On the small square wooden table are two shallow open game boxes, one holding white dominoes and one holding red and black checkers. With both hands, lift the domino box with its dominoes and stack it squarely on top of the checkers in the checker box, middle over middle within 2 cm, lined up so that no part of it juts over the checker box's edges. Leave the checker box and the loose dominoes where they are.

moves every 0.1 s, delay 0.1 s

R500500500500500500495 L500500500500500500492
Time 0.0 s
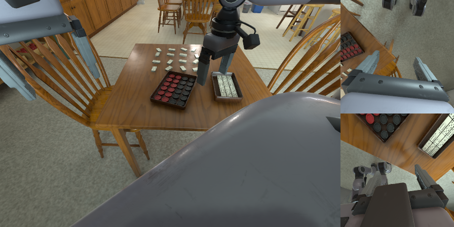C547 R535566349499600500580501560094e599505317 L453540303500600500420500440094e415497244

R504501504500502500500 L510509504500501495500
R510504509500504500489 L526523510501502486482
R515507515500506500500 L541534514502502478500
R518508518500508500486 L551537515502501473480
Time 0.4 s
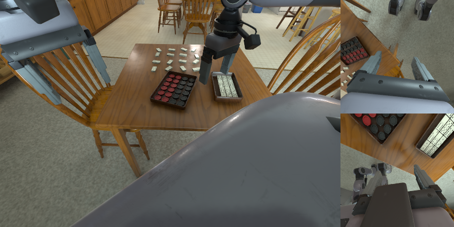C547 R537567351499600500582501557083e600507317 L460546306513599500419511442076e414501246

R521508521500509500500 L558536515501499469500
R523509523500510499491 L565533515501497465486e496550515
R525511525500510499500 L567528515500493462500
R527512526500511499491 L565521515499489461484
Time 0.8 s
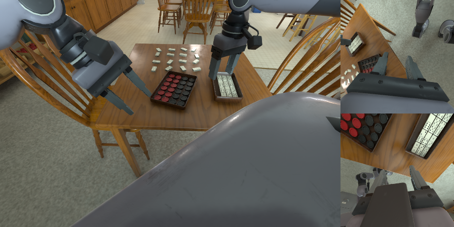C547 R546571361499600500589501545066e603512317 L485561312556583503435547440049e412519253

R528514527500512500500 L561516516497484461500
R529516528500512499491 L556512518495480461485
R530517529501512499500 L546511521493475463500
R530518529501513499491 L535512523490472465488
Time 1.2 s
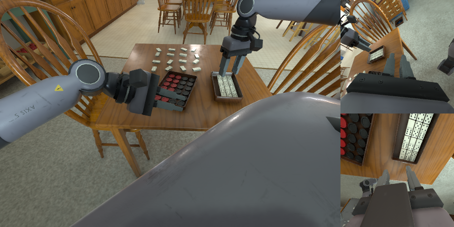C547 R558577373500600499596501529048e604516317 L510568320589541519485566427018e414545256

R529519528500513500500 L524517522487471469500
R528519528501512500500 L515523521484470473495
R527519527501511499500 L508529517482470477500
R525519525501510499500 L503534511481472481500e509494507
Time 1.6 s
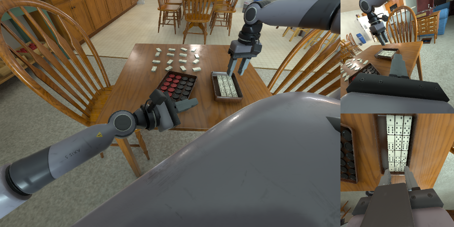C547 R571585385499600500599501511039e602518321 L520576329584510553544544422000e419565253

R523518524501510500500 L499540506480474486500e512493509
R521517521501509500500 L497542501480476490500e514498507
R518515519500507500500 L496541496481479493500
R515513517500506500500 L497538492483483495500
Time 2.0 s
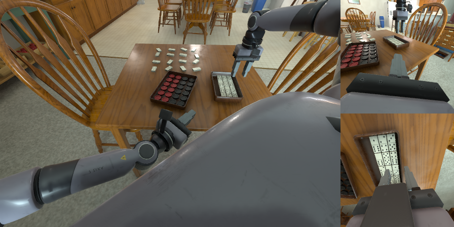C547 R580593395500600500600500496039e595519326 L519593330562515577576511437000e424564256

R510509511501505499500 L499527493488489497500
L499512497494495499500
L500502499
hold
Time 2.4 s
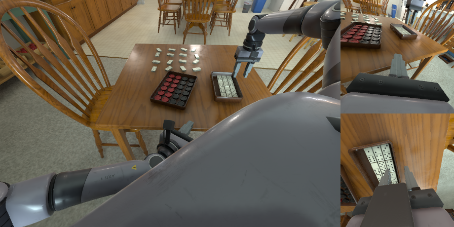C547 R584596399500600500600500491039e591521330 L519602328552524582585500447000e428566256

hold
hold
R500500500 L500499500
R500503500e499504500 Le499500502
R500508500e499508501 L500499500
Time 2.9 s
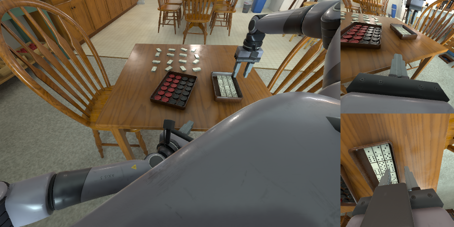C547 R584596399500600500600500491039e591521330 L519602328552524582585500447000e428566256

R500512500e500513500 Le498502504
R500515500e500516500 Le498503504
R501517500e500518500 Le497504504
R500515500e500516500 Le498503503
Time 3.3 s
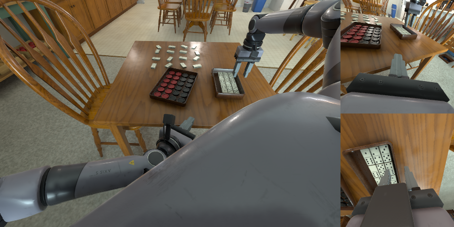C547 R584596399500600500600500491039e591520330 L519596328552524582585500447000e427561258

R500512500e500513500 L500500500e498503503
R500509500e501510500 L500501500
Re500504500
hold
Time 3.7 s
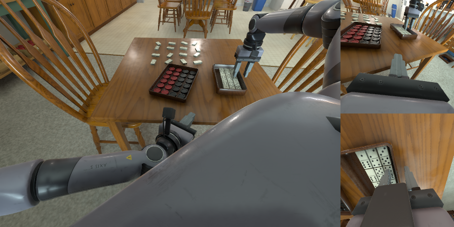C547 R584596399500600500600500491039e591521330 L519591328552524582585500447000e426557259

hold
hold
R500501500500500500461
hold
R500500500
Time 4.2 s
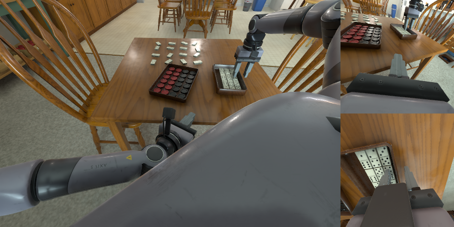C547 R584596399500600500600500491039e591521330 L519591328552524582585500447000e426557259

hold
hold
hold
hold
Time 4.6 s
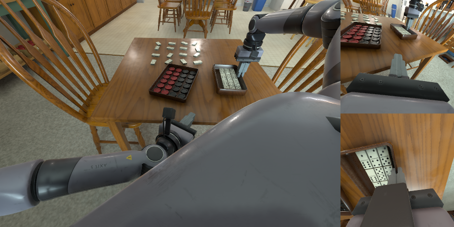C547 R584596399500600500600500491005e591521330 L519591328552524582585500447000e426557259

hold
R499500498
R494501491500502500500
R488503482500504500500
R481503474500506500500 L500501501
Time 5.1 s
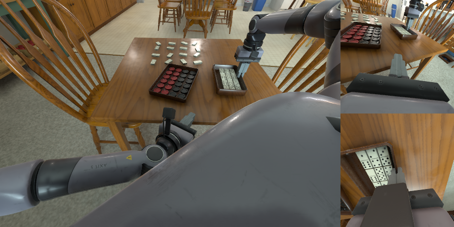C547 R583596397500600501599500489004e592521329 L519591328552524582585500447000e426557259

R477503469499507500500 L500502502
R474503464499507500500 L500503503500501500500
R473503461499508500500 L500504504
R472503460499508500500e516505486 L500505505
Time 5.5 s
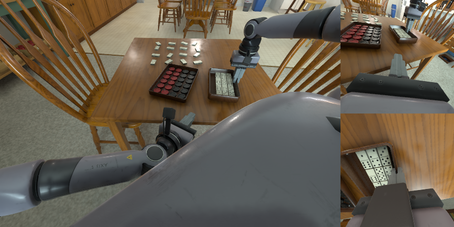C547 R574596385500600501598500480004e602521321 L519592329552524582584500446000e426558259

R471503460499508500500e511498488 L501506505500501500500
R473503462499508500500e506492491 L500507506500502500500
R475503464499508500500 L500507507
R479503469498506500500 L500506507500501500500
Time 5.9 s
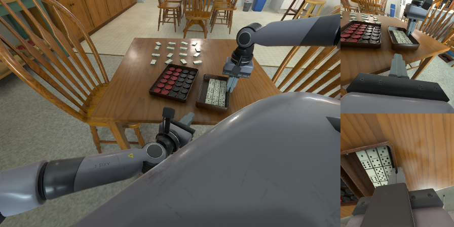C547 R562596369500600502595500469004e607520316 L519594331554524581583500445000e427559259

R484503475498505500500 L501505506
R490503485 L502504507
L504501509
L504500510
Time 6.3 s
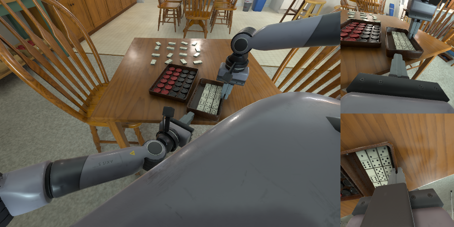C547 R555596360500600502592500462004e607517315 L519596334554524580583500444000e429561259

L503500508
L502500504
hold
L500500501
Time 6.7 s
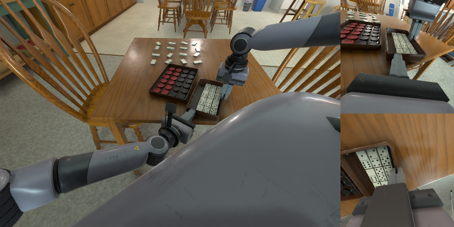C547 R555596360500600501592500462004e607517315 L521596337554524580583500444000e431561260

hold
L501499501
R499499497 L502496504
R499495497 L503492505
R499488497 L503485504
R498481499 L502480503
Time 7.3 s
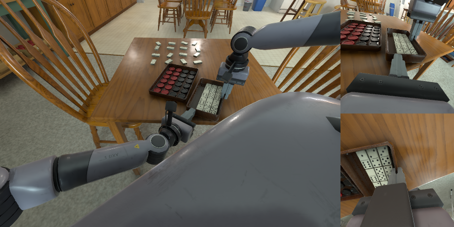C547 R555595359500600500592500461006e607517315 L521595338554524580583500444000e432559260

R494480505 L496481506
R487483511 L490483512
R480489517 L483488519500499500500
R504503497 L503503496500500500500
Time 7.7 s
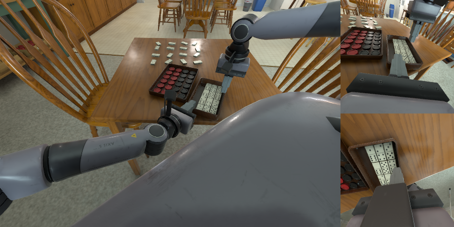C547 R552587361500600500593500462000e605515316 L520587341554524580583500444000e431553262

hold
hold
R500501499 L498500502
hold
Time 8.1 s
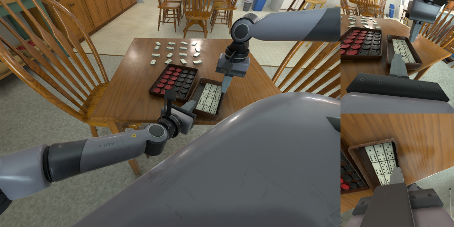C547 R553588360500600500593500462000e607519315 L520588340554524581583500444000e431553262

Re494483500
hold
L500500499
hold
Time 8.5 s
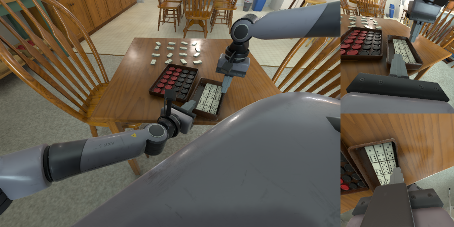C547 R553588360501600500593499462000e606515315 L520588340554524581583500444000e431553262

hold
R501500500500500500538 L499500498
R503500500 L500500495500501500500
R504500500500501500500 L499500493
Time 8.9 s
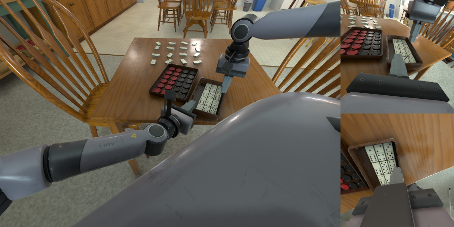C547 R553588360500600500593500462000e606515315 L520588340554524580583500444000e431553262

R504500500 L499501493500501500500
R504502500500501500500 L499502493
R504504500 L500504494500501500500
R503508499 L500508495
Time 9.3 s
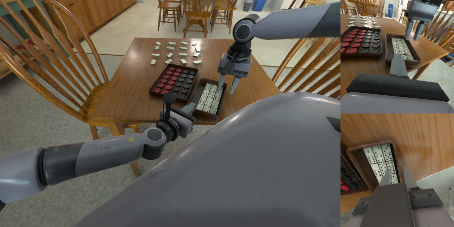C547 R555588360500600500592500461038e607515314 L520588337555524580582500443000e429554261

R502511500 L500512497
R500513500 L499513499
R500513500 L499513500
R500512500 L500512500
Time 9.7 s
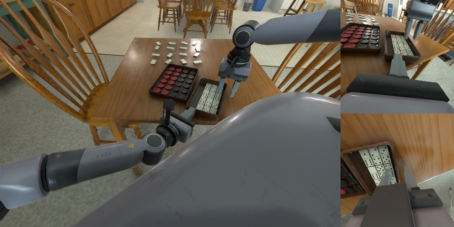C547 R556593360500600500592500461038e607517315 L520593335556524579582500442000e429558260

R500510500 L500510500
R500505500
L500502500
hold
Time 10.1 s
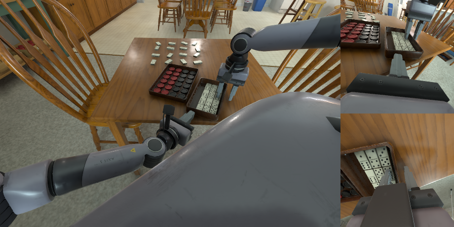C547 R556597360500600500592500461038e607519315 L520597335556524579582500442000e429561259

R500500500500501500462
hold
hold
hold
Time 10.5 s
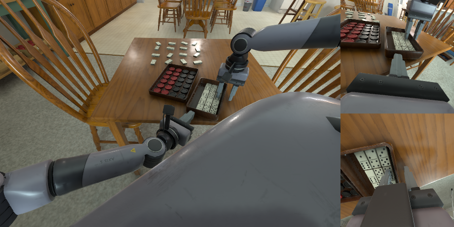C547 R556597360500600500592500460038e607519315 L520597335556524579582500442000e429561259

hold
hold
L500500501
R500500500500499500500 L502500505
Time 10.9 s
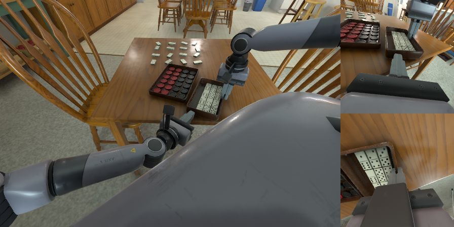C547 R556597360500600500592500460004e607519315 L520597335556524579582500442000e429561259

L504499508
L504499509
L503500508
hold
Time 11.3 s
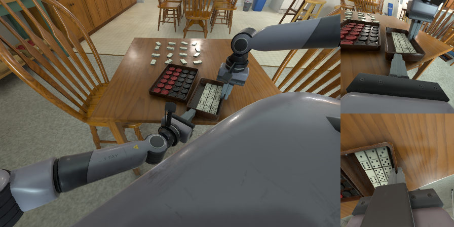C547 R555597360500600500592500460004e607519315 L521596338556524579582500442000e432561259

L501500502
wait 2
R499499498 L501498502
R499496498 L502494503
R499490498 L503488503
